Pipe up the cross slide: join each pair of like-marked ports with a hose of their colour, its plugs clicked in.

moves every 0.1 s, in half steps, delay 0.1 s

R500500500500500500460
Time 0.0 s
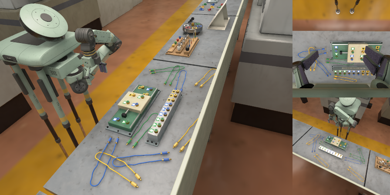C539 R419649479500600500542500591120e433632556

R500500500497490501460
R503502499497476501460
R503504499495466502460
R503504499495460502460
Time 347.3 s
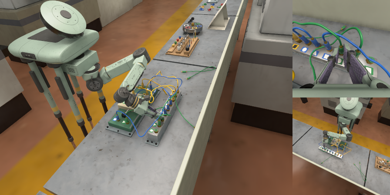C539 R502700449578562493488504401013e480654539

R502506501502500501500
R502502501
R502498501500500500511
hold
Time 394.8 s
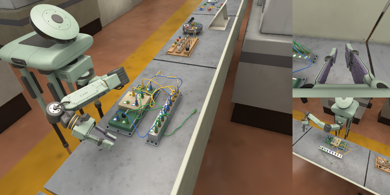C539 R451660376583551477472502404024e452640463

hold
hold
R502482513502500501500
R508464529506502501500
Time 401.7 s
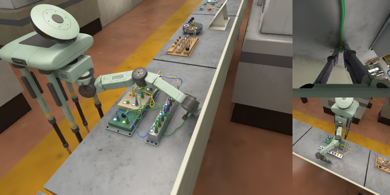C539 R557718475525575561429472564013e478668502

hold
R499502502
hold
R501502503
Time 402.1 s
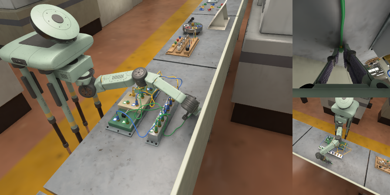C539 R557718475525575561429472564013e478668502

hold
hold
R500476500e499496502
R498448499498500499500
R496430498489492499500
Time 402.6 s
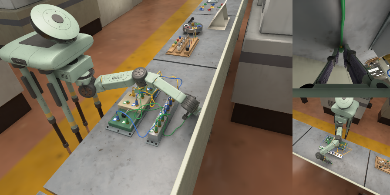C539 R557717476525575561429472564013e478668502

R493430496479484496500
R494432495473480495500
R492436498471478496500
R490436497469476495500
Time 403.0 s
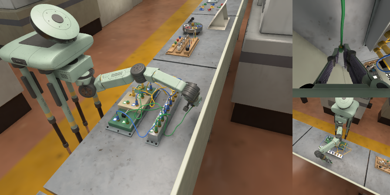C539 R556702475521582553422482560013e476661503

R488434496470476493500
R487432495470476493500
R485434494471476496500
R483432493469476495500
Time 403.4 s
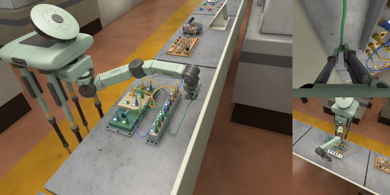C539 R553688474517592536412498548013e475654507

R480430494469476495500
R479430493469478495500
R477430492469476495500
R473432491469476495500
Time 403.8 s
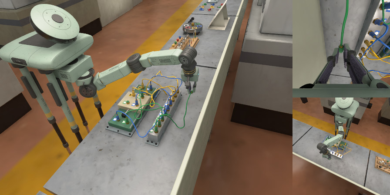C539 R549671472516598514405512528013e471646513

R472434492471478496500
R471434491471478496500
R468434492469476495500
R463434492469476495500
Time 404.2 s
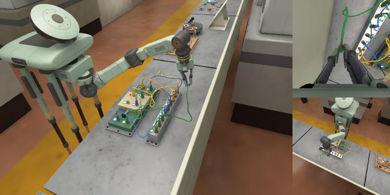C539 R543658471519598498402519511013e469642519

R462436491469476495500
R460438490469478495500
R459440492469478495500
R455442495469476495500e484502553
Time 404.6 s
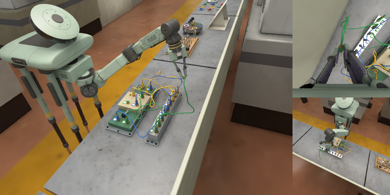C539 R534643469526594477404523486013e464639533

R454444494469476495500
R450448492468478497500
R449452494468478497500
R446454495469478495500
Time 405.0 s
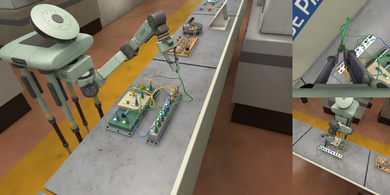C539 R524631467534586462409521464013e460639544

R448460496471478496500
R465476498481486497500
hold
hold
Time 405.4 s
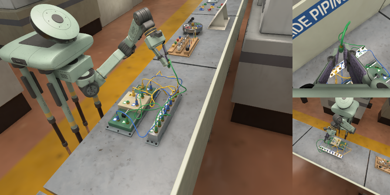C539 R515624467543577453415516450013e457640551

hold
R500500500
hold
hold
B496500500
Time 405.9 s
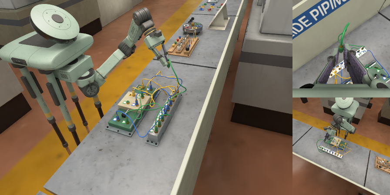C539 R515624467542577453415516450013e457640551

B486500500
B470500500
B456500499
B446500499
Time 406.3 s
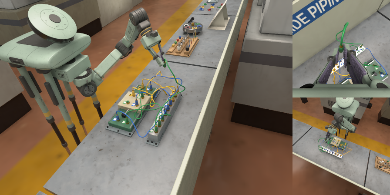C539 R505625471542578453415516450013e446640556

B442499499
B443499500
B448499500
B458500499
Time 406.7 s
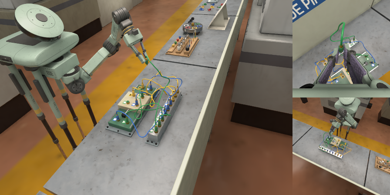C539 R485624480543577453415516450013e430640563

B472500499
B489500500
hold
hold
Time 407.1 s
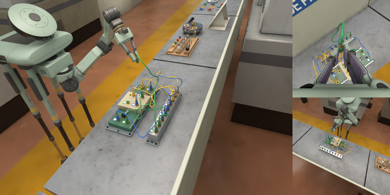C539 R476624484542577453415516450013e418640569

hold
hold
hold
hold
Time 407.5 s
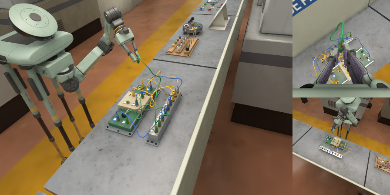C539 R476624484542577453415516450013e418640569

hold
hold
R500478500
R497458501500502500500
R486452506495510502500
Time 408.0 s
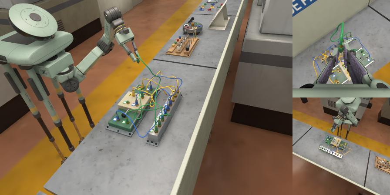C539 R476621484542577453415516450013e418637567

R471468512487516502500
R452506523483520502500
R434544527483522502500
R434570527485520503500
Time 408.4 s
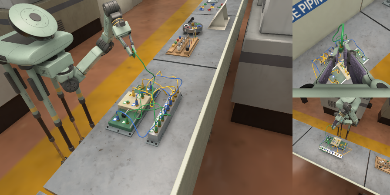C539 R470617486536574443410512458013e417641570

R443582522489516503500
R453594516491512504500
R467596512492510503500
R475602509493510501500
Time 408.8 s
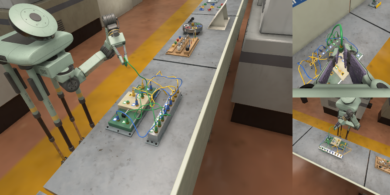C539 R458634491528568433406507467013e416661585

R481602506495508502500
R487602504495506502500e489600521
R489604503496506500500
R492602503496506500500
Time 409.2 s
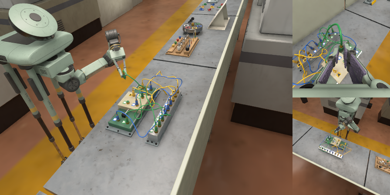C539 R453658493524564427404505473013e413688593

R493600501496506500500
R494590499495506502500
R496576498497506501500
R499560497
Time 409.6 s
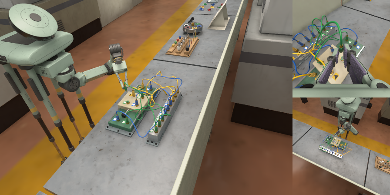C539 R452676493521562424403504476013e409703594

R500544496
R501524498
R500508500500500500500
hold
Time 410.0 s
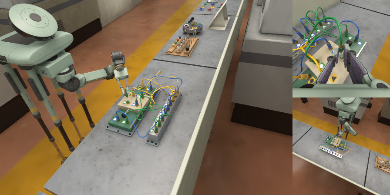C539 R452687492520562424403504478013e406712594

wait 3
R501500498
R503498499
hold
R500500500
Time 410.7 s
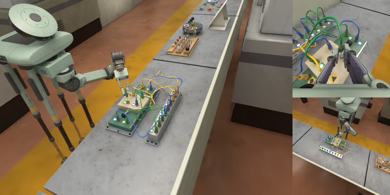C539 R452686492520562424403504478013e406712594

hold
hold
R498518499499500506500
R497534496497500510500
R499536497498500508500
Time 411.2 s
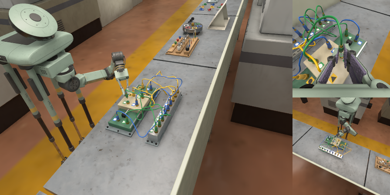C539 R452689492518562423403501478013e406713594

R500526500
R499522502
R500520500
R500520500502500501500
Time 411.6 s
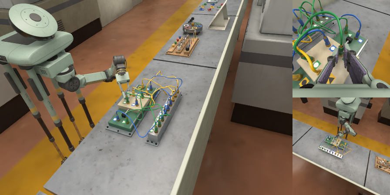C539 R452694492518561423403499477013e403719593

R499522497
R500524496507500504500
R500528496
R500530496512502504500
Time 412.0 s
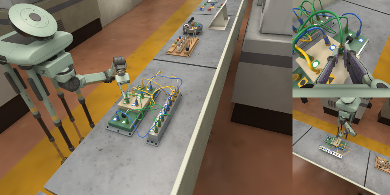C539 R452695492518561423403499477013e402720593

R501532494
hold
hold
R500516496505500503500
